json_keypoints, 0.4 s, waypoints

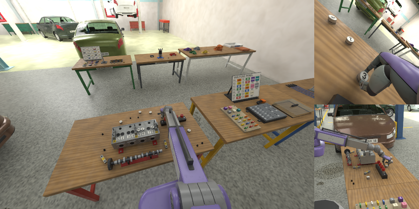R 792 -101 29, 0 0 -100, 100 0 0, 8, tips 15 26 122, 15 65 123, 7 34 81, -8 30 73, -16 31 64. Base. Camera 38 150 905, 72 -18 -67, -25 -97 0
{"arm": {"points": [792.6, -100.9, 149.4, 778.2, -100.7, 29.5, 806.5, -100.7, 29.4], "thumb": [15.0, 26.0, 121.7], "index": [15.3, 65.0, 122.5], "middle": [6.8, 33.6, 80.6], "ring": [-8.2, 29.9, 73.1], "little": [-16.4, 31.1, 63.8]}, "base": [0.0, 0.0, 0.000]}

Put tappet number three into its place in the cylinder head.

{"arm": {"points": [780.2, -77.2, 209.9, 770.0, -77.1, 89.9, 790.0, -77.0, 89.9], "thumb": [18.5, 57.5, 108.7], "index": [21.2, 33.2, 110.7], "middle": [6.6, 32.2, 74.4], "ring": [-8.1, 28.2, 67.0], "little": [-16.3, 30.2, 58.3]}, "base": [0.2, -0.1, 0.000]}
